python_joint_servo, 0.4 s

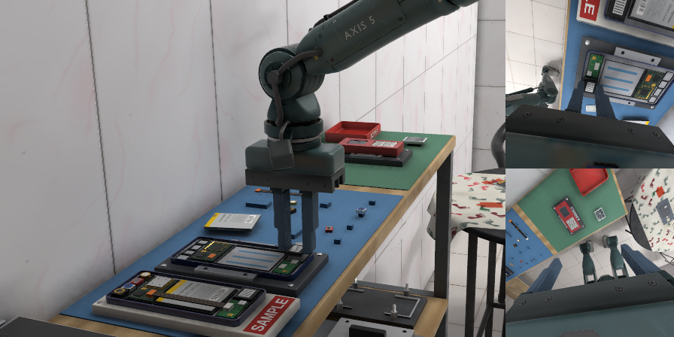R joints 125 7 -95 78 -56 97 -109, 416 30 282, 0 0 -100, 0 -100 0, 110. L joints 19 116 -48 102 112 -60 -83, 279 576 38, 0 1 -100, 96 28 0, 21. Torso joints 353. Camera -260 1240 382, 65 -71 -28, -75 -66 -4
right.servo_j([2.180, 0.120, -1.654, 1.355, -0.977, 1.692, -1.894])
right.gripper.move(0.110)
left.servo_j([0.326, 2.033, -0.842, 1.776, 1.950, -1.054, -1.447])
left.gripper.move(0.021)
torso.move(0.353)

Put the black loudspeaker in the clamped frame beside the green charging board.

left.servo_j([0.322, 2.030, -0.843, 1.774, 1.944, -1.051, -1.443])
left.gripper.move(0.018)
